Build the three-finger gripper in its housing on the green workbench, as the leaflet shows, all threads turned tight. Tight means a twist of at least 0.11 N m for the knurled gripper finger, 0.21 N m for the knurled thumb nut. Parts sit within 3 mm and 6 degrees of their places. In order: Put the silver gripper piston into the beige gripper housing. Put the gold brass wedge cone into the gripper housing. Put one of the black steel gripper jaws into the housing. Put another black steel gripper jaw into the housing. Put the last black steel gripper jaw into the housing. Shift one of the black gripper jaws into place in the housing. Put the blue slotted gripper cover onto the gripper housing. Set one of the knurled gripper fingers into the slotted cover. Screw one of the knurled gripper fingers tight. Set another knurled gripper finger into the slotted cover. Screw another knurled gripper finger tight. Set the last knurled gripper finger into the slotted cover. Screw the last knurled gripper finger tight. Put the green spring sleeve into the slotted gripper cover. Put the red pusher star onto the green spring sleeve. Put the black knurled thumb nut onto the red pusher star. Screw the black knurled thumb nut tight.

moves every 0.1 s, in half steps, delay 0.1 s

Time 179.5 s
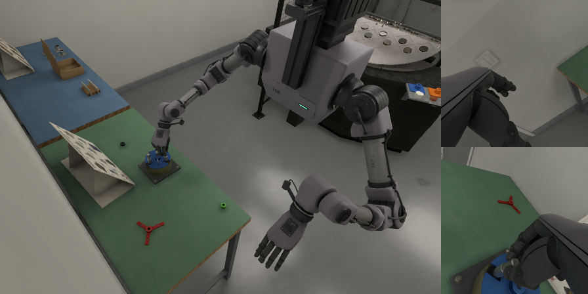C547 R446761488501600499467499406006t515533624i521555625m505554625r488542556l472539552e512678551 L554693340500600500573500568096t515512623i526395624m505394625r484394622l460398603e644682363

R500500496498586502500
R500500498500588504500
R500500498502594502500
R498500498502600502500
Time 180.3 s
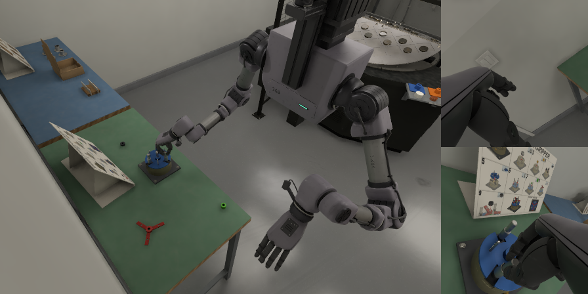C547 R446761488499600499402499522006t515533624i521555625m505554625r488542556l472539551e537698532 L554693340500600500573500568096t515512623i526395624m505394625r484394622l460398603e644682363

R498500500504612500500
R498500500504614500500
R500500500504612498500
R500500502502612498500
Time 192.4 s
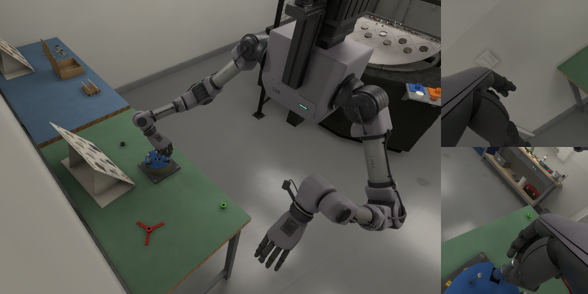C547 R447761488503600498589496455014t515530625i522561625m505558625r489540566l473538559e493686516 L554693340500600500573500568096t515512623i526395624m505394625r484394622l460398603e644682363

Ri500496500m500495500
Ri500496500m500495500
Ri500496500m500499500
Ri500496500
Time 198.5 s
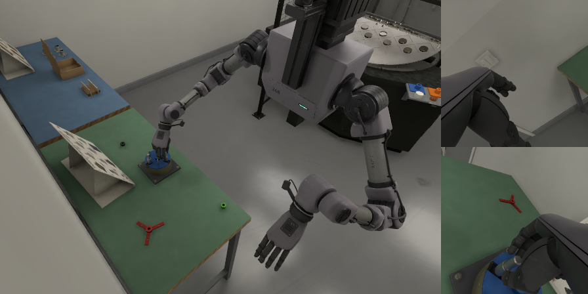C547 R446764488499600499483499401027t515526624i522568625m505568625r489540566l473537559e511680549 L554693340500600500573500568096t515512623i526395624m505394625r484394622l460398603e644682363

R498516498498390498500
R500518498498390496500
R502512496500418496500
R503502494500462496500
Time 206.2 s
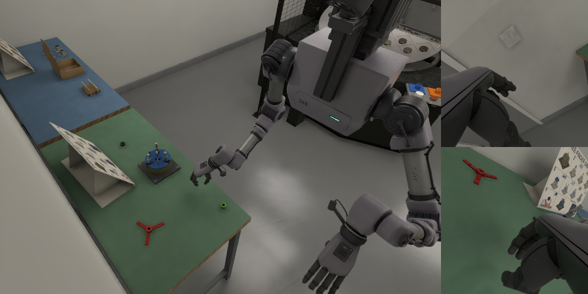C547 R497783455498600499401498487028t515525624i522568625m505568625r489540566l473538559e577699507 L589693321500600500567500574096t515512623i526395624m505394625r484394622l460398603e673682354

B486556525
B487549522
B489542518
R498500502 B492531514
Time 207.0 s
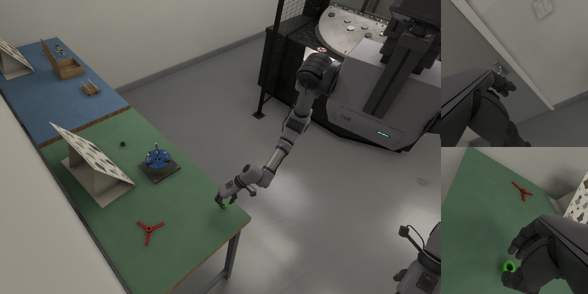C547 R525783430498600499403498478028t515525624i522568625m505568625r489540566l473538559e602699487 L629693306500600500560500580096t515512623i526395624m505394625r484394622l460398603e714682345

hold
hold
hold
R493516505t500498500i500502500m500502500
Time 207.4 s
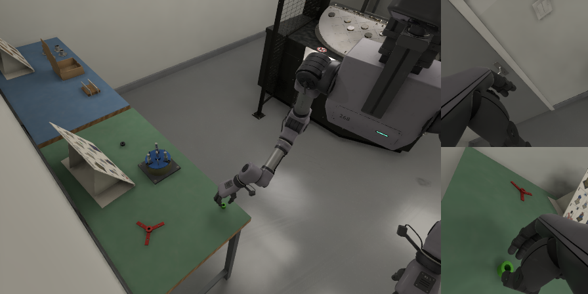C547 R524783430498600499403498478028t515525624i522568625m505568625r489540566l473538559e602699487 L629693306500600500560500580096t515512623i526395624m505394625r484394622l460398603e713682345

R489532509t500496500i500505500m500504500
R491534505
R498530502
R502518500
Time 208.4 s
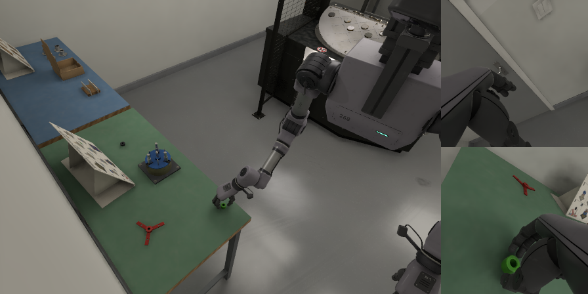C547 R523790431498600499403498478033t515523625i523571625m505571626r489540566l473538559e598700485 L629693306500600500560500580096t515512623i526395624m505394625r484394622l460398603e713682345

Rt500506500i500495500m500494500
Ri500495500m500494500
Rt500500499i500495500m500499500
Rt500504499i500499500m500497499
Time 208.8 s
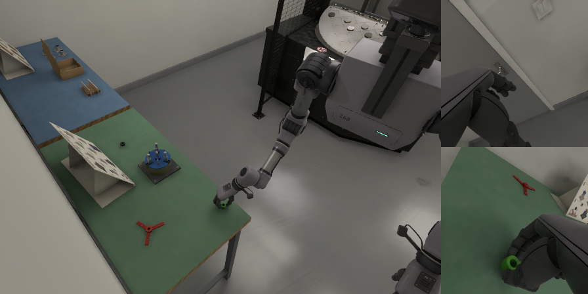C547 R523790431498600499403498478021t515528625i522565625m505565626r489540566l473538559e598700485 L629693306500600500560500580096t515512623i526395624m505394625r484394622l460398603e713682345

Rt501511497i500497499m500495498r500500498l500500499
Rt502518495i500494498m500492497r500500497l500500497
R500496500r500500497
R498474502t501515496i499493498m500491497r500500497l500500498
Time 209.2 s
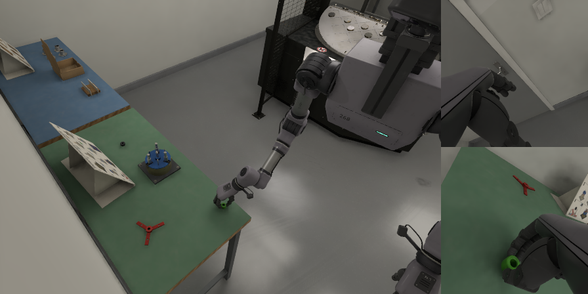C547 R523790431498600499403498478019t515530624i522564625m505564626r489540565l473538558e598700485 L629693306500600500560500580096t515512623i526395624m505394625r484394622l460398603e713682345

R494450503r500500497l500500498
R481430512500496500500r500500497l500500498
R465420522500494500500
R450418533500494500500t501516495i499492497m500491496r500501497l500501498
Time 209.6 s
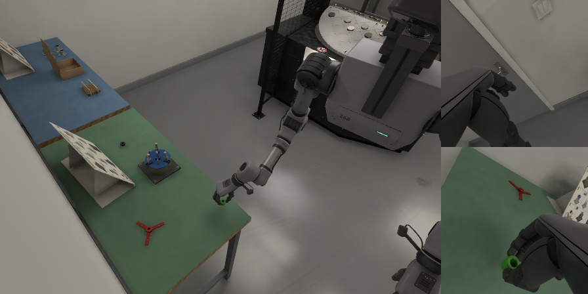C547 R521780433498600499403498477019t515530624i522564625m505564626r489541561l473538555e599699490 L629693306500600500560500580096t515512623i526395624m505394625r484394622l460398603e713682345

R442416536500492500500l500501498
R437414539500490500500r500501497l500501498
R441418538502492500500r500501498l500501498
R452434531502494500500t501512497i500495499m500493497
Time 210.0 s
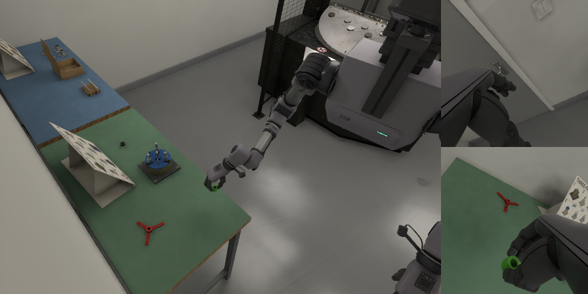C547 R510762440498600499404498471018t515530624i522563625m505564626r488542558l473539553e586691507 L629693306500600500560500580096t515512623i526395624m505394625r484394622l460398603e713682345

R466454520500494500500r500501499l500501499
R481474510
hold
hold
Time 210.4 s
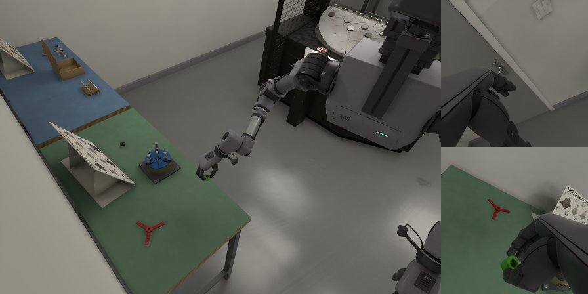C547 R502751445498600499406498467019t515530624i522563625m505564626r488543556l472540551e572680517 L629693306500600500560500580096t515512623i526395624m505394625r484394622l460398603e713682345

hold
R500500502
hold
B501497499
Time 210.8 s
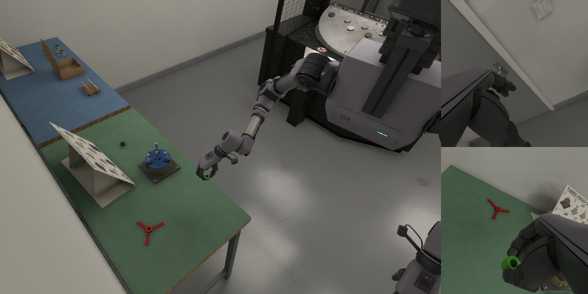C547 R502751445498600499406498467019t515530624i522563625m505564626r488543556l472540551e572680517 L629693306500600500560500580096t515512623i526395624m505394625r484394622l460398603e713682345

B505490496
B509479493
B514469489
B518459486
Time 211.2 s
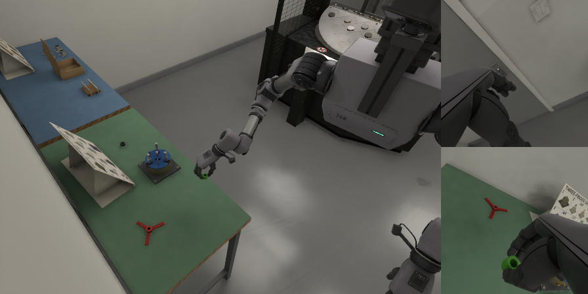C547 R498751448498600499405498468019t515530624i522563625m505564626r488543556l472540551e569680519 L623693307500600500561500579096t515512623i526395624m505394625r484394622l460398603e708682345

B522451483
B524446481
B526441479
B526441478
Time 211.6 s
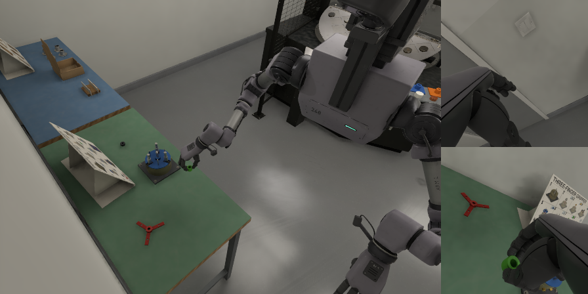C547 R477751460498600499404498473019t515530624i522563625m505564626r488543556l472540551e552680528 L595693313500600500565500576096t515512623i526395624m505394625r484394622l460398603e682682347

B526440478
B525443480
B524447481
B521454483
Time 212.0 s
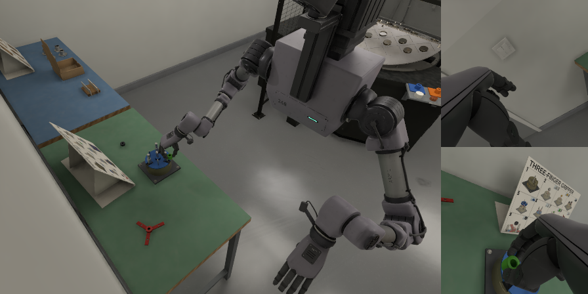C547 R451751477498600499402498479019t515530624i522563625m505564626r488543556l472540551e530680540 L560693323500600500570500572096t515512623i526395624m505394625r484394622l460398603e649682351

B517462486
B513471490
B509481493
B504491496
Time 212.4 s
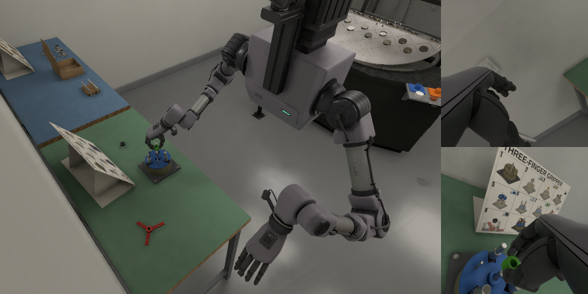C547 R435751490498600499401498483019t515530624i522563625m505564626r488543556l472540551e517680549 L537693331500600500573500569096t515512623i526395624m505394625r484394622l460398603e627682355

hold
hold
hold
hold
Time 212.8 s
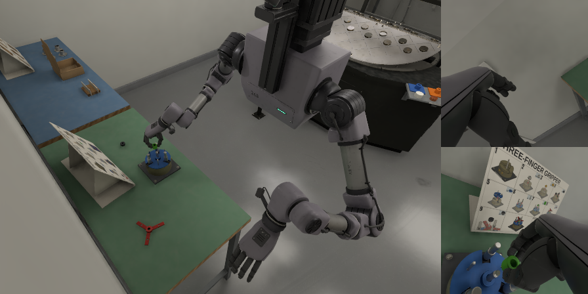C547 R433751492498600499401498484019t515530624i522563625m505564626r488543556l472540551e515680551 L534693332500600500573500568096t515512623i526395624m505394625r484394622l460398603e624682356

hold
R502506500
R504514498
R506518499
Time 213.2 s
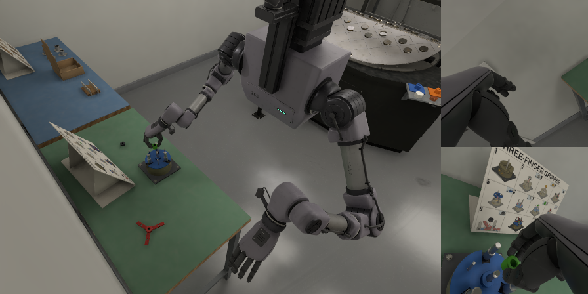C547 R433752492498600499401498484019t515530624i522563625m505564626r488543556l472540551e515680550 L534693332500600500573500568096t515512623i526395624m505394625r484394622l460398603e624682356

R506516497
R504516498
R502518498
R502522500
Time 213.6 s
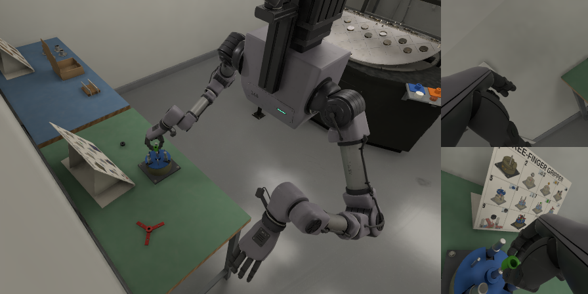C547 R434755491498600499401498484019t515530624i522563625m505564626r488543556l472540551e518683548 L534693332500600500573500568096t515512623i526395624m505394625r484394622l460398603e624682356

R502526500
R502536500
R500542500
R500538500
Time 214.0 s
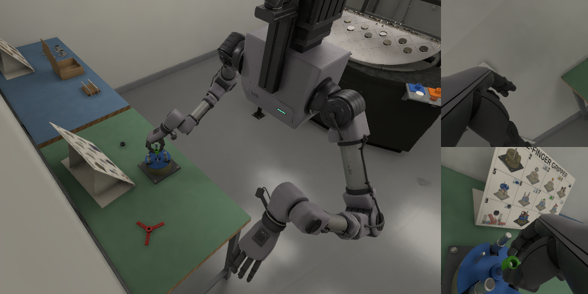C547 R435761491498600499401498484019t515530624i522563625m505564626r488543556l472540551e520686544 L534693332500600500573500568096t515512623i526395624m505394625r484394622l460398603e624682356

R500528500
R498516500
hold
hold
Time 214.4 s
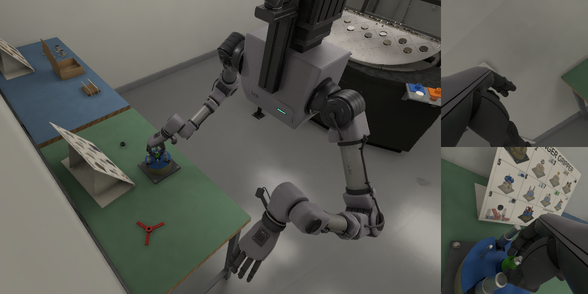C547 R434768491498600499401498484019t515530624i522563625m505564625r488543556l472540551e521689539 L534693332500600500573500568096t515512623i526395624m505394625r484394622l460398603e624682356

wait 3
R502498500
hold
R502500500
hold
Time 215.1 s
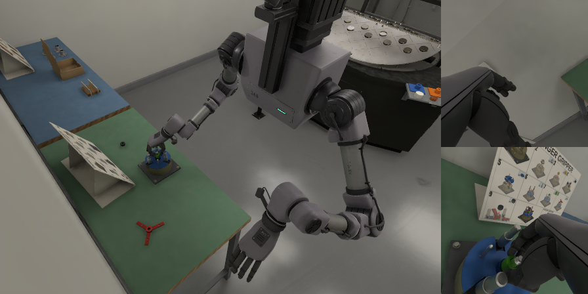C547 R435768491498600499401498484019t515530624i522563625m505564625r488543556l472540551e522689540 L534693332500600500573500568096t515512623i526395624m505394625r484394622l460398603e624682356

hold
Rt500506499i500497499m500497499
Rt500499500i500499500m500499500
Ri500501500m500501500
hold
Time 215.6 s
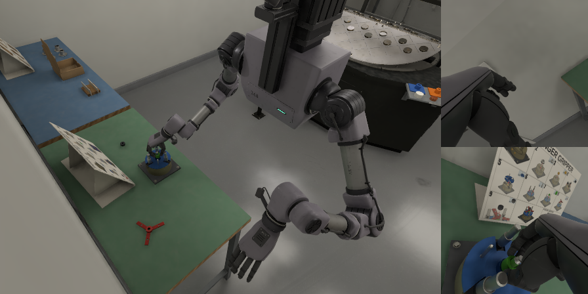C547 R435768491498600499401498484021t515528625i522564625m505565626r488543556l472540551e522689539 L534693332500600500573500568096t515512623i526395624m505394625r484394622l460398603e624682356

Rt500499500i500501500m500501500
Ri500501500m500501500
Rt500498500i500503500m500502500
Ri500502500
Rr500499502l500499502
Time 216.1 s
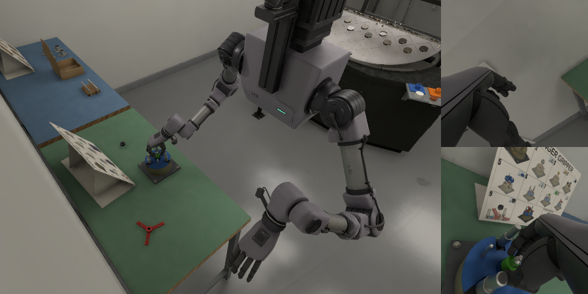C547 R435768491498600499401498484024t515527625i522566625m505567626r488543556l472540551e522689539 L534693332500600500573500568096t515512623i526395624m505394625r484394622l460398603e624682356

Rr500499505l500499504
R500488500r500499505l501498505
R500466500r500499506l500499505
R500446498r500499505l500499504
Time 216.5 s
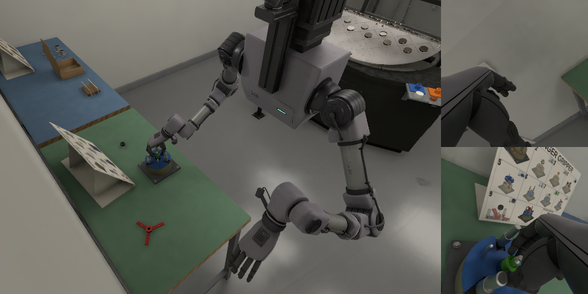C547 R435767491498600499401498484026t515526625i522567625m505568626r488542560l473539555e522689540 L534693332500600500573500568096t515512623i526395624m505394625r484394622l460398603e624682356

R499436494500498498500r500499504
R501450470498490500500
R501478436498478502500t500501500l500500501
R504506408498470502500
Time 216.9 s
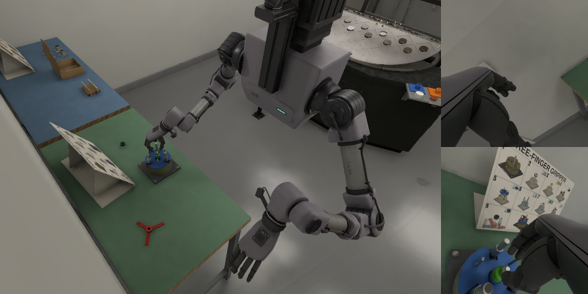C547 R435755489498600499402498481026t515526625i522567625m505568626r489540565l473538559e519685546 L534693332500600500573500568096t515512623i526395624m505394625r484394622l460398603e624682356

R505522400498466502500
R506530398498466502500
R504532398498466502500
R504532396498464502500
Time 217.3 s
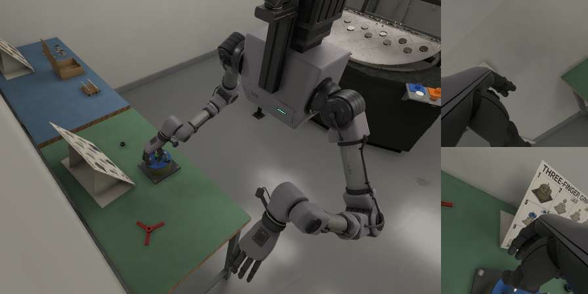C547 R436759468497600497409496459026t515527625i522567625m505568626r489540566l473538559e523696528 L534693332500600500573500568096t515512623i526395624m505394625r484394622l460398603e624682356

R503530400496466502500
R506532398496466500500
R504532398498466500500
R504532396498464502500
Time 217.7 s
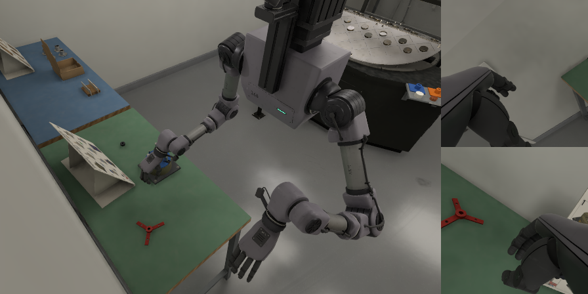C547 R437766446498600494423495437026t515527625i522567625m505568626r489540566l473538559e522703508 L534693332500600500573500568096t515512623i526395624m505394625r484394622l460398603e624682356

R504530398496464502500
R505530402496466500500
R503532400496466500500
R503530400496466500500
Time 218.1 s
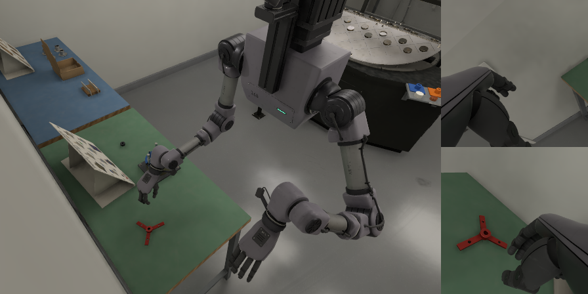C547 R437773423499600492442493419026t515527625i522567625m505568626r489540566l473538559e515704490 L534693332500600500573500568096t515512623i526395624m505394625r484394622l460398603e624682356

R503530400496466500500
R503532416498470502500
R502534444498480502500
R501528472500490500500
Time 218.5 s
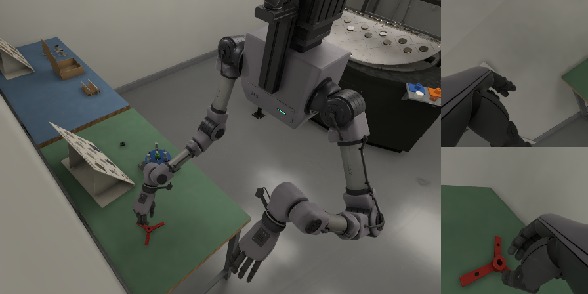C547 R438780402501599490464491407026t515527625i522567625m505568626r489540566l473538559e505701472 L534693332500600500573500568096t515512623i526395624m505394625r484394622l460398603e624682356

R499514490
hold
hold
hold
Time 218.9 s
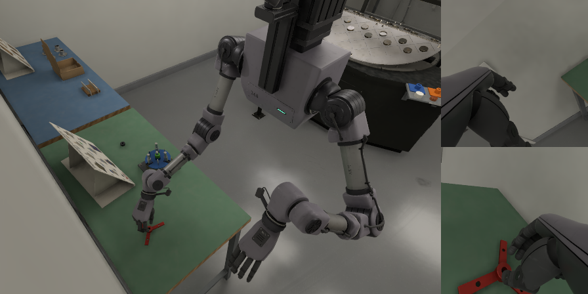C547 R438784398502599490468491406026t515527625i522567625m505568626r489540566l473538559e500698467 L534693332500600500573500568096t515512623i526395624m505394625r484394622l460398603e624682356

R498510500t500497500i500503500m500502500
R498522502t500494500i501506500m500506500
R498526502t500494500
R500526502
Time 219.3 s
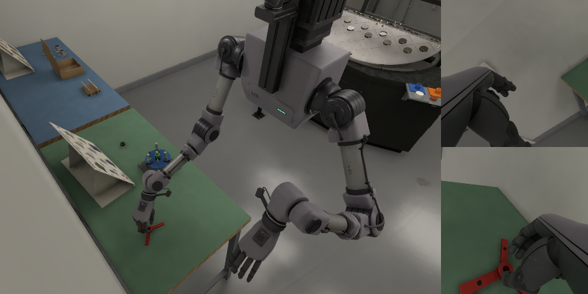C547 R438786398502599490468491406031t515524625i523570625m505570626r489540566l473538559e499697466 L534693332500600500573500568096t515512623i526395624m505394625r484394622l460398603e624682356

R500522500
R500518500
hold
R500502502
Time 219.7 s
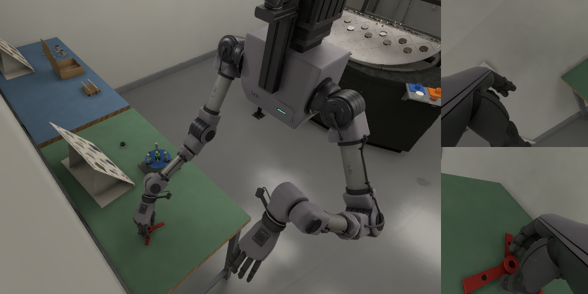C547 R438791398502599490468491406038t515520625i523573625m505574626r489540566l473538559e495695463 L534693332500600500573500568096t515512623i526395624m505394625r484394622l460398603e624682356

hold
hold
Rt500503500i500498500m500497500
Rt500507500i500495500m500494500
Rm500494500
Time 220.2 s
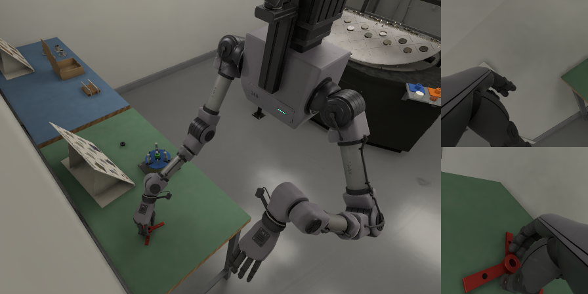C547 R438791399502599490468491406037t515521625i523573625m505573626r489540566l473538559e495695463 L534693332500600500573500568096t515512623i526395624m505394625r484394622l460398603e624682356

Rt500506500i500495500m500494499
Rt500505500i500495500m500494499
Rt500500499i499495500m500499500
Rt501505499i500498500m500497499
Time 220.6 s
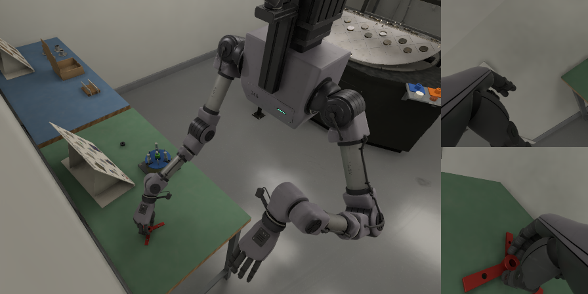C547 R438791399502599490468491406025t515526625i522566626m505567626r489540566l473538559e495695463 L534693332500600500573500568096t515512623i526395624m505394625r484394622l460398603e624682356

Rt501511497i500497499m500495498r500500498l500500498
Rt502515496i500496498m500494497r500500497
Rt501511497m500495498l500500497
R500496500t501511498i500495499m500494498r500500497
R500476500r500500497l500500498
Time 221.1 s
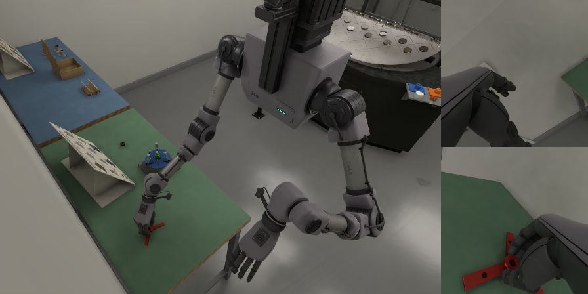C547 R438791399502599490468491406024t515528624i522567625m505567625r489540563l473538557e495695463 L534693332500600500573500568096t515512623i526395624m505394625r484394622l460398603e624682356

R505452507500498500500l500500498
R519438524500496500500r500501497l500500498
R535436546500494500500t501512497i500494498m500493498l500501498
R549440566498490498500t501514496i499493498r500501497l500501498
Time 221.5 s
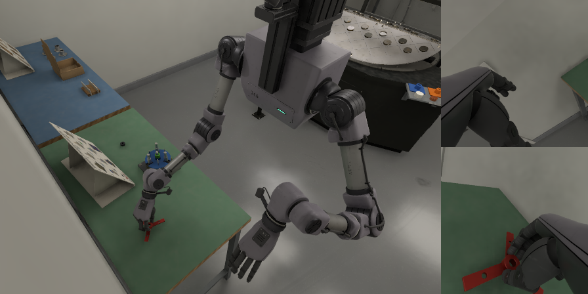C547 R440782401501599490469491405024t515528625i522566626m505567625r489541560l473538555e503700470 L534693332500600500573500568096t515512623i526395624m505394625r484394622l460398603e624682356

R554446575498488498500t501515495m500492497l500501498
R556448577500488500500r500501498l500501498
R560448577500488500500t501515496
R559448579500488498500r500501499l500501499
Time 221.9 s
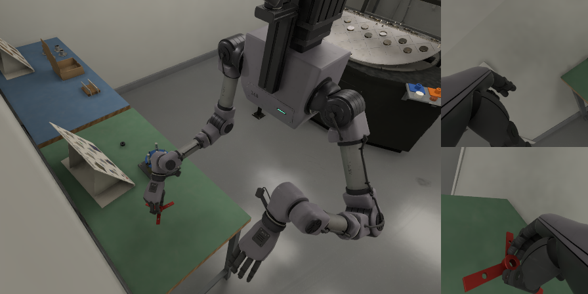C547 R451770416502599490476490403023t515528624i522566625m505566626r488542556l473539552e518704489 L534693332500600500573500568096t515512623i526395624m505394625r484394622l460398603e624682356

R558450577500488498500
R558450577500488498500
R556450575500488498500
R545458561500490498500
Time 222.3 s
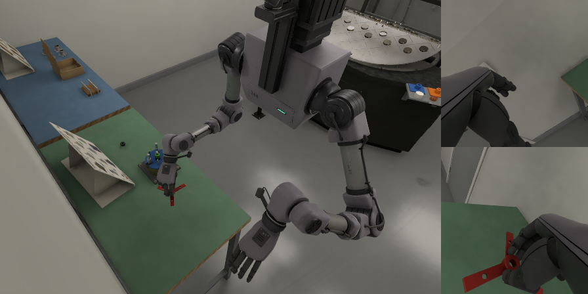C547 R464758432503599490485491402023t515528624i522566625m505566625r488543556l472540551e528703509 L534693332500600500573500568096t515512623i526395624m505394625r484394622l460398603e624682356

R533470544500492498500
R518486522
hold
R500500500
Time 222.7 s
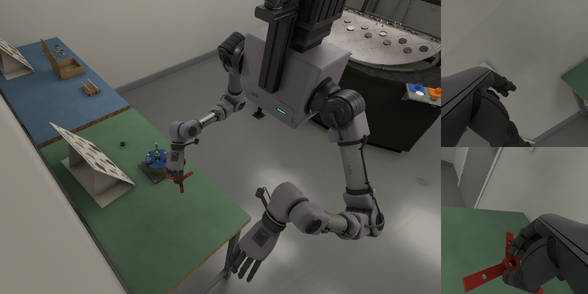C547 R471752442504599490490491401023t515528624i522566625m505566625r488543556l472540551e531698522 L534693332500600500573500568096t515512623i526395624m505394625r484394622l460398603e624682356

hold
hold
hold
B499497500
B498488500
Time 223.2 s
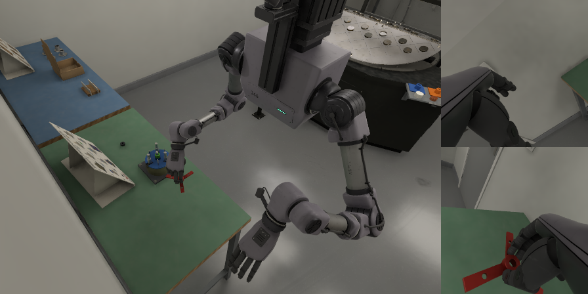C547 R471752442504599490490491401023t515528624i522566625m505566625r488543556l472540551e531698522 L534693332500600500573500568096t515512623i526395624m505394625r484394622l460398603e624682356

B497475500
B496463499
B495452499
Rt501513497m500493498 B494444499
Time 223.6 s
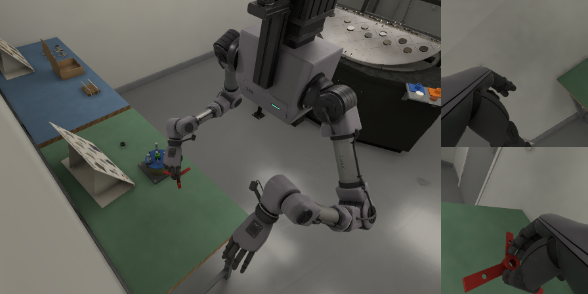C547 R466752450504599490490491401023t515528624i522566625m505566625r488543556l472540551e526698530 L528693340500600500573500568096t515512623i526395624m505394625r484394622l460398603e618682364

Rt501511498i500495499m500494498 B494438500
B493438500
Rt501511497 B493439499
B494443499
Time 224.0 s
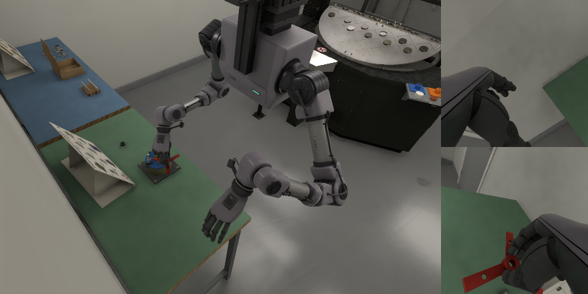C547 R450752471504599490490491401023t514528625i522566625m505566626r488543556l472540551e510698551 L512693361500600500573500568096t515512623i526395624m505394625r484394622l460398603e602682384

B495449499
B495459500
B496471500
B498484500
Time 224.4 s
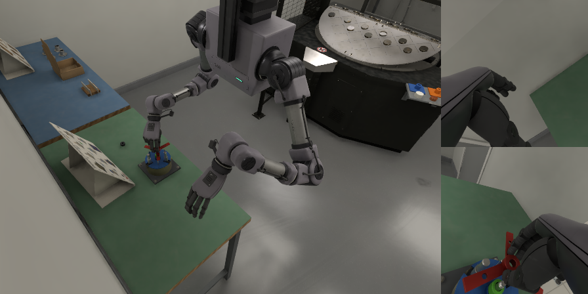C547 R436752490504599491489491401023t514528624i522566625m505566626r488543556l472540551e497698569 L498693379500600500573500568096t515512623i526395624m505394625r484394622l460398603e589682402

hold
hold
hold
hold
